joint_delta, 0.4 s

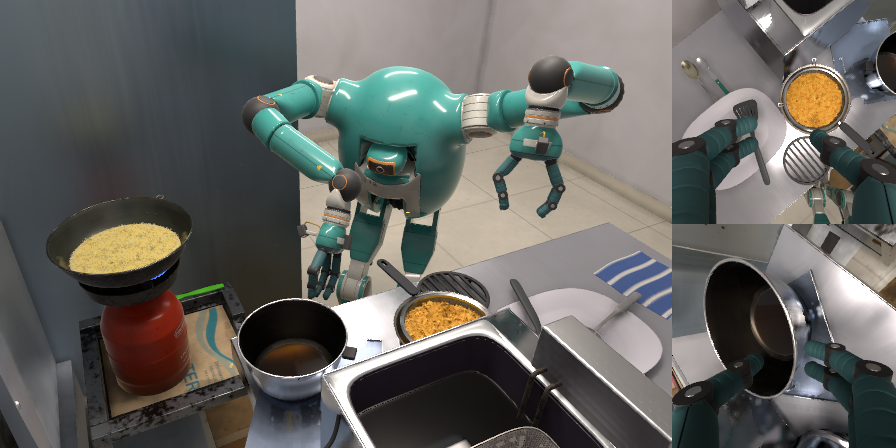R joints 123 36 -94 82 66 -68 -93, 672 -8 898, 59 -4 -80, -80 8 -60, 39, tips 0 -29 146, 12 28 147, -12 28 147. L joints 150 88 -101 89 -75 89 -58, 562 363 1131, 34 1 -94, 4 -100 0, 50, tips 0 34 146, 12 -34 146, -12 -33 147. Torso joints 395. Camera 1491 310 1641, -79 -27 -54, -33 94 2

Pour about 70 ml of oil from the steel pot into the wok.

R471477469468474542514501t500500500i500501500m500500500 L502500501499500502500501t500501500i500500500m500500500 T499
